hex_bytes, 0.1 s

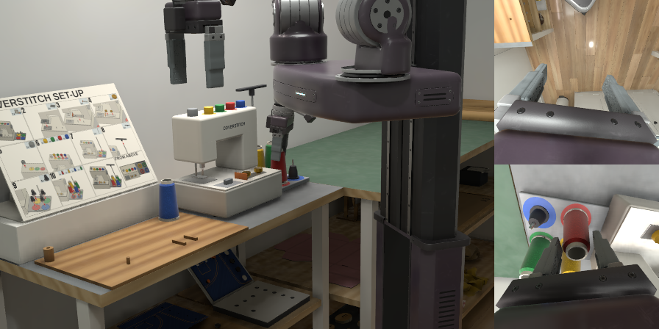R 82 424 1964, -13 99 5, -31 1 -95, 53. L -87 104 1090, 0 100 0, 63 0 -78, 94. Base. Camera 537, -1 23 97, 100 3 0

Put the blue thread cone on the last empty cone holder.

7E28067778008008006FE800800800800800800000800800800
